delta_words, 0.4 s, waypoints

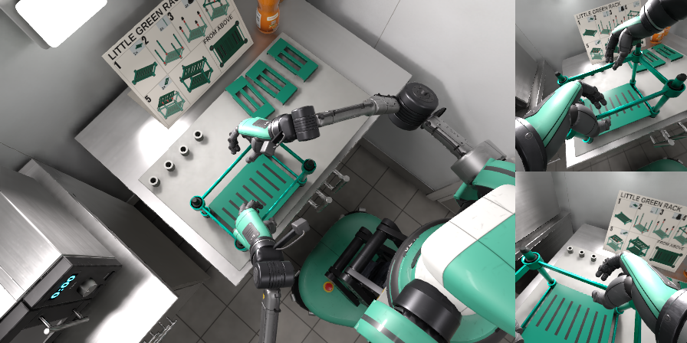R -41 874 280, -28 89 -37, -76 3 65, 28, tips 14 25 124, 23 68 125, 7 68 125, -10 40 66, -21 39 59. L 15 871 120, 28 91 30, 75 -2 -66, 28, tips 15 -25 124, 24 -68 125, 7 -69 125, -10 -40 66, -21 -40 59. Base. Camera 1069, 0 97 26, 100 0 0

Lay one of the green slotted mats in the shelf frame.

R left 1 up 59 away 1 tipaway 0 open 1t500500500i500500500m500500500r500500500l500500499 L left 1 up 57 near 1 open 1t500500500i500500500m500500500r500500500l500501501 B500500500
